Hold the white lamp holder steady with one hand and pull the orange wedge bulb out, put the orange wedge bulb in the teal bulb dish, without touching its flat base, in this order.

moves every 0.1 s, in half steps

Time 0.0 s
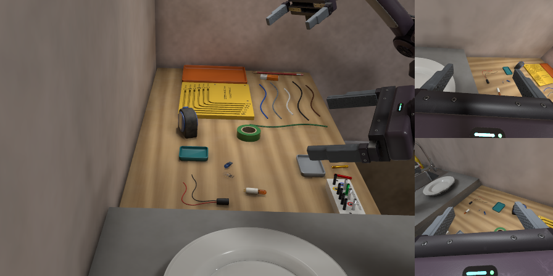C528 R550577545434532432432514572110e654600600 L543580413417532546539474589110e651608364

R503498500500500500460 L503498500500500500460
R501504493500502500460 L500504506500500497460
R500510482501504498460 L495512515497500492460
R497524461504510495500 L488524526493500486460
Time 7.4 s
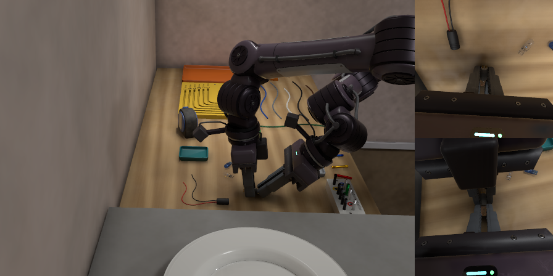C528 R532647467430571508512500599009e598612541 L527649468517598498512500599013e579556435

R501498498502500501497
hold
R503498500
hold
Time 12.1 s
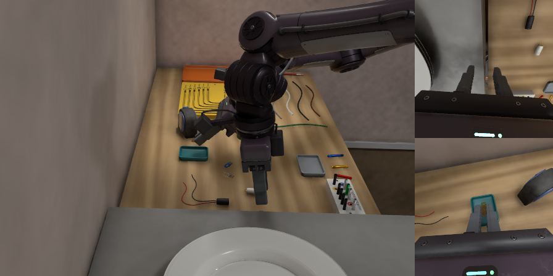C528 R496639507430571507511500599009e595600564 L528626433517599498512500599034e584535407

R489508498 L503498500
hold
hold
hold
hold
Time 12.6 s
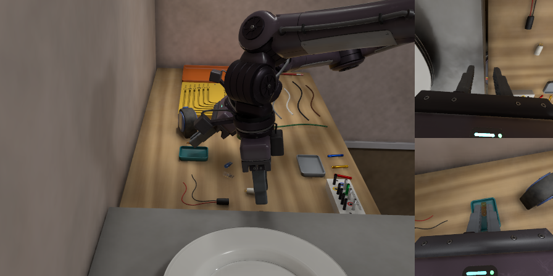C528 R495640506430571507510500599009e594599564 L528626433517599498512500599034e584535407

hold
hold
L501500498
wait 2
R502504501
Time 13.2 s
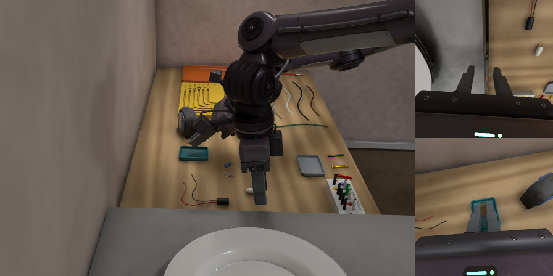C528 R495640506430571507510500599009e594599564 L527626432517599498512500599034e584535407

R502508501
R502514501
R503520500499498502500
R503518500
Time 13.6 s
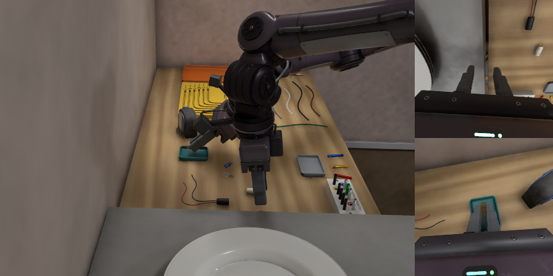C528 R495644506430571506510501600009e595599565 L527626432517599498512500599034e584535407

R503514503
R502510501
R503504500
hold
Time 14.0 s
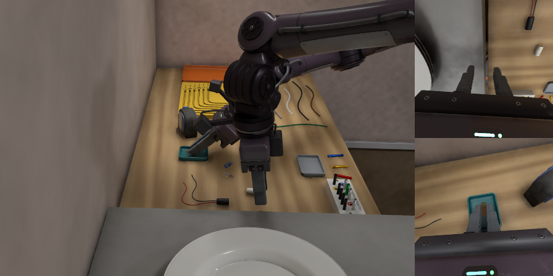C528 R495646507430571506509501600009e595599565 L527626433517599498512500599034e584535407

R503500500
hold
hold
R503498500500500500510
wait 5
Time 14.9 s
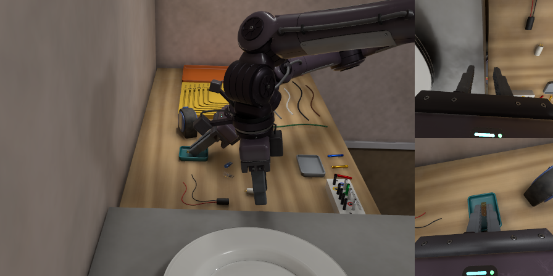C528 R495646507430571506509501600013e595599565 L527626432517599498512500599034e584535407

hold
hold
hold
hold
